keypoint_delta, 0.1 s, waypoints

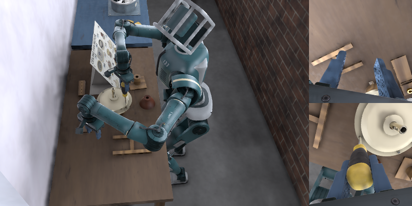R -126 1109 1039, 1 100 0, -65 1 76, 29. L -244 1090 732, 0 100 1, -82 -1 57, 46. Base. Camera 1371, 2 76 64, 100 -3 0

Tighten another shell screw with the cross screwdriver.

R501504498467500517530500483 L500500500 B500500500
